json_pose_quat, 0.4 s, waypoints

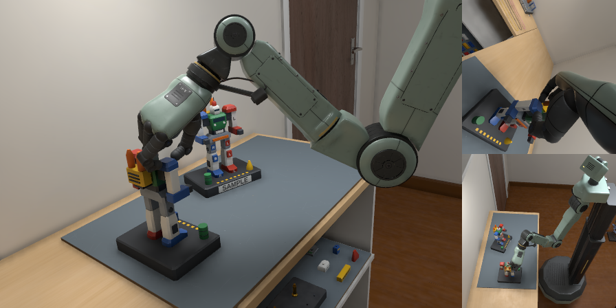R 529 308 216, 47 -1 -88, 4 100 1, 14, tips 23 33 129, 24 78 131, 8 54 75, -13 52 67. Base. Camera 7 724 476, 60 -71 -36, -78 -62 -8
{"arm": {"position": [0.529, 0.308, 0.216], "rotation": [0.241, 0.020, 0.970, 0.000], "gripper": 0.014, "thumb": [0.023, 0.033, 0.129], "index": [0.024, 0.078, 0.131], "middle": [0.008, 0.054, 0.075], "ring": [-0.013, 0.052, 0.067]}, "base": [0.000, 0.000, 0.000]}

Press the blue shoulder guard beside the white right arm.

{"arm": {"position": [0.529, 0.308, 0.256], "rotation": [0.240, 0.020, 0.970, 0.000], "gripper": 0.024, "thumb": [0.023, 0.026, 0.129], "index": [0.023, 0.086, 0.130], "middle": [0.008, 0.053, 0.083], "ring": [-0.013, 0.051, 0.074]}}
